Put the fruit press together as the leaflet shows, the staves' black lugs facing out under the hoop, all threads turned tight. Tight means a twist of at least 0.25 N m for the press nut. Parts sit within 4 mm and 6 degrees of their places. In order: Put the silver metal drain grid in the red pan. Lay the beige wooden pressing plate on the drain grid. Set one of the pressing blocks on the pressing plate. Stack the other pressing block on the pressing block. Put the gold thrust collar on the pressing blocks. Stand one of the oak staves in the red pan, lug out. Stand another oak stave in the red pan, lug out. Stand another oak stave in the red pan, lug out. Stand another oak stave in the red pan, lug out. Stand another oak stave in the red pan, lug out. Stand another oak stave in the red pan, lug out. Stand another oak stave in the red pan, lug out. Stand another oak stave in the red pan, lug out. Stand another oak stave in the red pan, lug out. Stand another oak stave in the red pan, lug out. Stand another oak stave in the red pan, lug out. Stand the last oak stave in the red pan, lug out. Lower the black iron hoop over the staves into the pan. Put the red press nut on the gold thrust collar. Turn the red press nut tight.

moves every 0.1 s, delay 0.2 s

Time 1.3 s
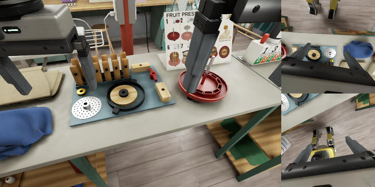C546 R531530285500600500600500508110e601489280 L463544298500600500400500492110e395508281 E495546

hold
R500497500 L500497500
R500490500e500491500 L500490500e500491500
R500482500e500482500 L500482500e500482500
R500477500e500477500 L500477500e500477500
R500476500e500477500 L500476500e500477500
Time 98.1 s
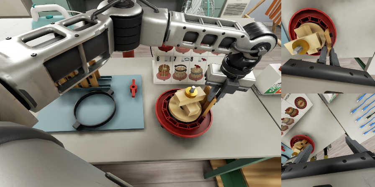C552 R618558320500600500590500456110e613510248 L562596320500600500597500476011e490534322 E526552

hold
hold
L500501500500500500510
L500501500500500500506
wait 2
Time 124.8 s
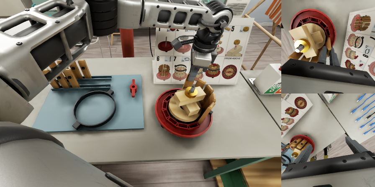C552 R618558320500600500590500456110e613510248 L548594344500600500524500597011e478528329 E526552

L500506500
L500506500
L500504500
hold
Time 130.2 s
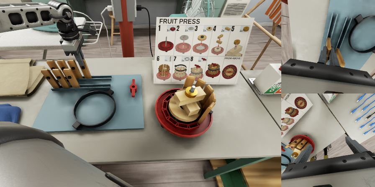C552 R618558320500600500590500456110e613510248 L434602377500600500504500400011e401530314 E526552

L538474477500498501500
L549478471500497501500e504492503
L553481469500497500500e509490507
L555482467499497499500
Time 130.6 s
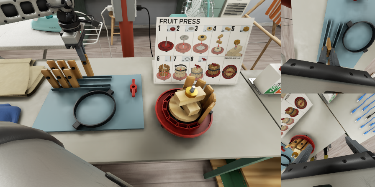C552 R618558320500600500590500456110e613509248 L445590370500600500506500400011e401527314 E526552

L555483467499496500500
L555482468500496500500
L554482468500497499500
L554482468500497499500
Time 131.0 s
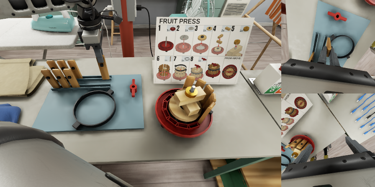C552 R618558320500600500590500456110e613510248 L468582356499600500511500401011e408524320 E526552

L554483468499496500500e536486519
L555483467499496500500e543486519
L555482467500496500500e545486516
L554483467500497499500
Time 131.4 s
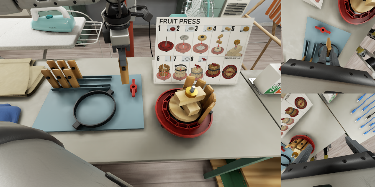C552 R618558320500600500590500456110e613510248 L491575342500600500516500401011e423519328 E526552

L554482468500497499500
L554482468500497500500
L555484468500497500500
L555489468500496499500
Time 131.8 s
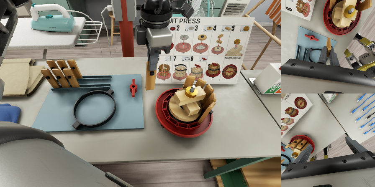C552 R618558320500600500590500456110e612509248 L515567328500600500521500402011e446513332 E526552

L555496468500496499500
L550514470500497500500e554501490
L544532474500498500500e547511490
L530548483500498499500e531520494
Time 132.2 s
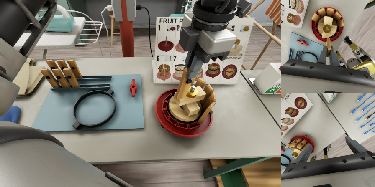C552 R618558320500600500590500456110e612509248 L538563314500600500526500403011e471511329 E526552

L517555490e520527497
L506547496
L502533499
L500517501
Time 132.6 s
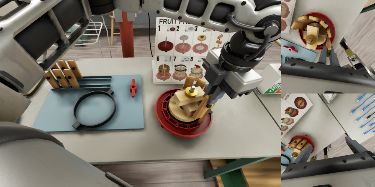C552 R618558320500600500590500456110e613510248 L549584307500600500528500404011e481520327 E526552

hold
hold
hold
L500500500
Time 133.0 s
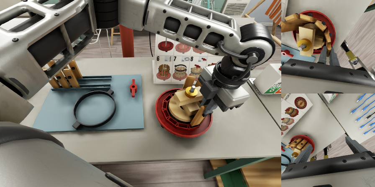C552 R618558320500600500590500456110e613510248 L550590307500600500528500404011e481523327 E526552

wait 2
L499501500
L498503499
L498504498
L499505499
L499506500
L500506500
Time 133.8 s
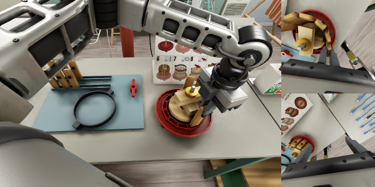C552 R618558320500600500590500456110e613510248 L549591307500600500528500404011e481524327 E526552

L500506500
L500506500
L500506500
L500505500
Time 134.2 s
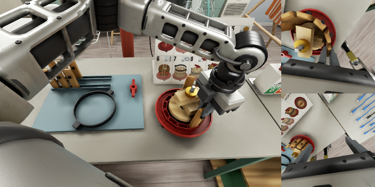C552 R618558320500600500590500456110e612510248 L549594307500600500528500404011e481525328 E526552

L500505500
L500504500
hold
hold
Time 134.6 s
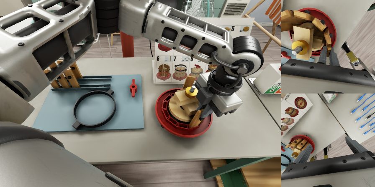C552 R618558320500600500590500456110e613510248 L549596307500600500528500404011e482526327 E526552

L499501500500500500510
L499501500500500500506
hold
hold
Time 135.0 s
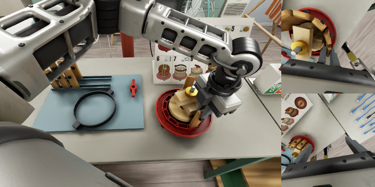C552 R618558320500600500590500456110e613510248 L549596307500600500528500404017e481526328 E526552

L500495500
L499483500500499500500
L491475504500494500500
L474477511500483500500
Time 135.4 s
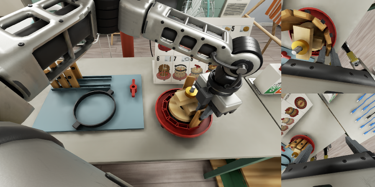C552 R618558320500600500590500456110e612510248 L549594307500600500529500404017e481525328 E526552

L458485518500472500500
L450494522500467500500
L448501522499466500507
L448504522499466500500
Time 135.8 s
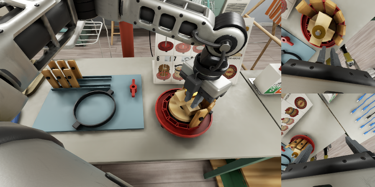C552 R618558320500600500590500456110e613510248 L533587314501600501560500420017e464520332 E526552

L448503522500466501500e446497500
L448503522500466501500e448496495
L449503522500466501500
L448503522500466501500
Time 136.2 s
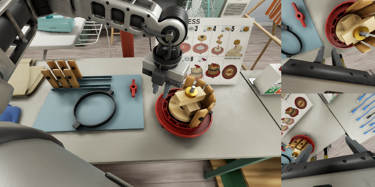C552 R618558320500600500590500456110e613510248 L511588323500600500592500460024e441519333 E526552

L448502522500466500500
L448503522500466500500
L448503522500466501500
L448503522500466501500
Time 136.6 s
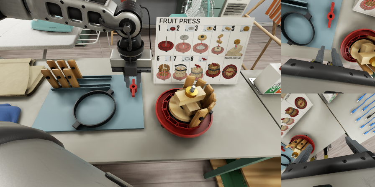C552 R619558320500600500590500456110e613510248 L489589333501600500600499510024e418521326 E526552

L449503522500466500500
L448503522500467500500e468503473
L448503522500467501500
L449503523500466501500
